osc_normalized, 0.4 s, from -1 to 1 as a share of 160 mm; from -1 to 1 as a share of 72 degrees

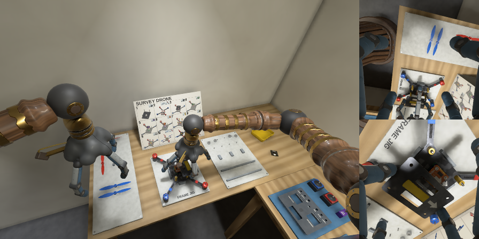R 550 -67 100, 1 -1 -100, 100 -1 1, 116, tips 0 -67 179, 122 0 174, 0 68 179, -122 0 174. L 495 294 320, 0 0 -100, 54 84 0, 150, tips 0 85 179, 85 0 179, 0 -85 179, -85 0 179. Base. Camera 116 170 852, 68 -28 -68, -33 -94 6

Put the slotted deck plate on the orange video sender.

[0.011, 0.069, -0.037, 0.000, 0.000, 0.000, -0.03, 0.000, 0.000, 0.000, 0.000, 0.000, 0.000, 0.000, 0.000, 0.000, 0.000, 0.000, 0.000, 0.000, 0.000, 0.000, 0.000, 0.000, 0.000, -0.54, 0.000, 0.000, 0.000, 0.000, 0.000, 0.000, 0.000, 0.000, 0.000, 0.000, 0.000, 0.000, 0.000, 0.000, 0.000]
